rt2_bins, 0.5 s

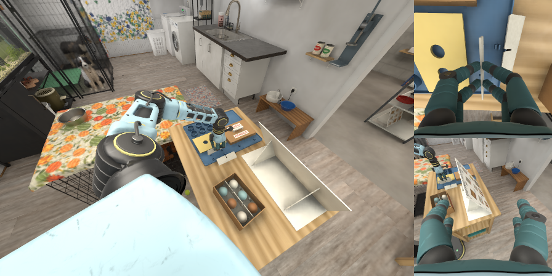R 477 -286 391, 47 73 -49, 84 -54 -2, 112, tips 19 -66 131, 19 66 131, -19 66 131, -19 -66 131. L 450 407 69, 0 0 -100, -19 -98 0, 0, tips 19 5 130, 19 -10 131, -19 -9 131, -19 6 130. Base. Head 52 49. Camera 103 62 705, 41 52 -75, 78 -62 0

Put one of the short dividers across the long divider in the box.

0 128 128 128 128 128 128 0 128 128 128 128 128 128 128 128 128 128 128 128 97 60 170 129 123 136 254 128 128 128 128 128 128 128 128 128 128 128 128 128 128 128 128 128
